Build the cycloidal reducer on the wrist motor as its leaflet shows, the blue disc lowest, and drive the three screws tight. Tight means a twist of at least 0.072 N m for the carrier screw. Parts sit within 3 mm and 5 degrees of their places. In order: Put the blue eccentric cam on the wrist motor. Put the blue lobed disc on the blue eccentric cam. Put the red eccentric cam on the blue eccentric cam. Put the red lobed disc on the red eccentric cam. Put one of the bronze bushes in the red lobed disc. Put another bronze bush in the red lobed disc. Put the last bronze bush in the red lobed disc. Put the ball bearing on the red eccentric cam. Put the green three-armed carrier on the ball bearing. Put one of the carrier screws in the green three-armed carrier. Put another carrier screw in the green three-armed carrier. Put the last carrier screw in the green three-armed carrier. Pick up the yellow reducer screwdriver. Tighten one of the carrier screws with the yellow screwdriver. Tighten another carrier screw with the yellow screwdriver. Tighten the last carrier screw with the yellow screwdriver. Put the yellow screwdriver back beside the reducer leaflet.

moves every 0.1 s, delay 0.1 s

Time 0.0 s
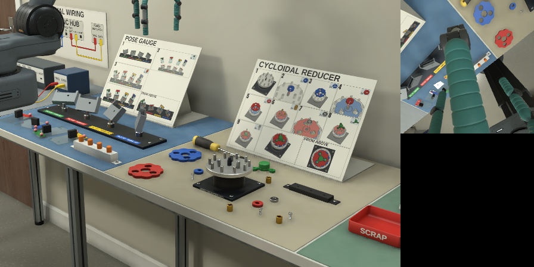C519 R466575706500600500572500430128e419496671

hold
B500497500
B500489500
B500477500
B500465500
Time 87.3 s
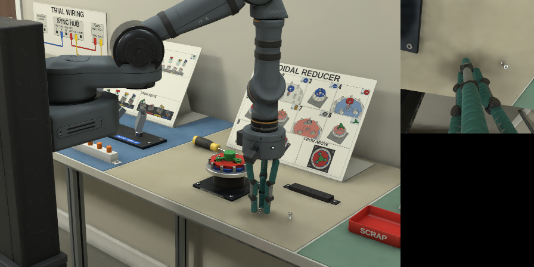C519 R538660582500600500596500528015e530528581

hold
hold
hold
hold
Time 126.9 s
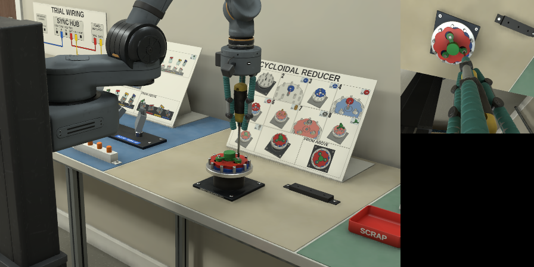C519 R527620617500600499598500520026e497500597

R498502502501560500500
R499502502501559500500
R500502502501559500500
R500502503501560500500
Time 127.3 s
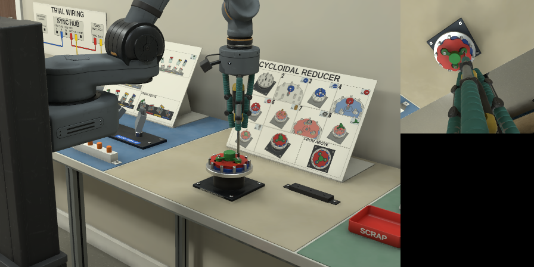C519 R526620618500600499578499438026e496499599

R500502503501560499500
R501502503501560499500
R502502503501559499500
R503502502501560500500
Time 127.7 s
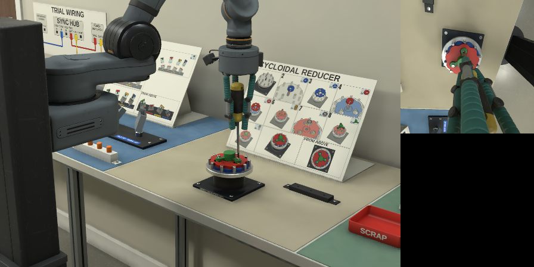C519 R525620619500600499501499400026e495499602

R503502502501560499500
R503502502501560499500
R503502501500560499500
R504502501500560499500
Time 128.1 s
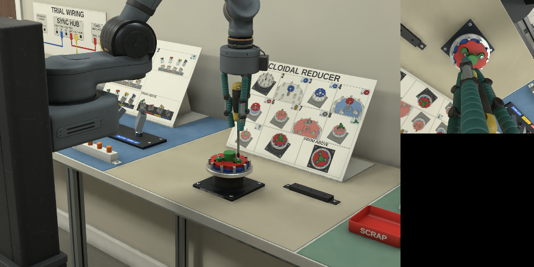C519 R526620620500600500424500435026e494499605

R504502500500559499500e500501503
R504502499500559499500
R504502499500560499500
R503502499500556499500
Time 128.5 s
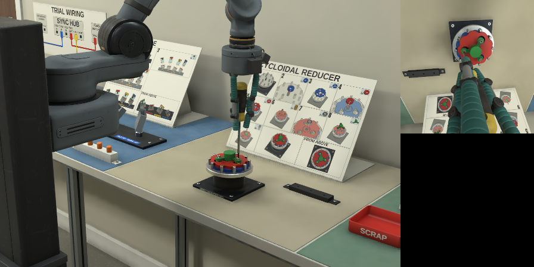C519 R527620620499600500401499517026e494500606

R502499499500535499500
R501496499500509499500
R500495500500478500500
R499498501499454500500
